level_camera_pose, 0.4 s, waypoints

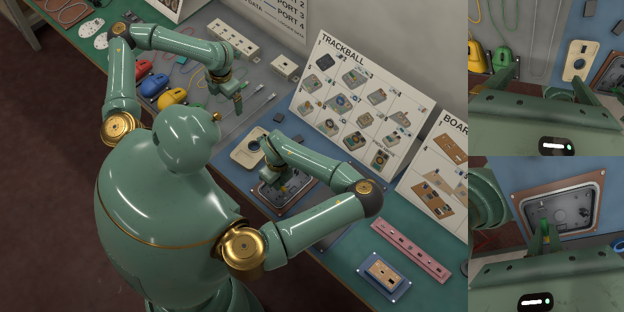R -4 1489 828, 1 100 0, 72 0 69, 13. L -157 1398 1082, 1 100 0, 67 -1 -74, 110. Base. Camera 1551, -8 84 53, 100 9 0
R499872457501600500572500569013 L461849521501600500567499426110 B500500500

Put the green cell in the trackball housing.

R498876458500600500572500569000 L461849520500600500567500426110
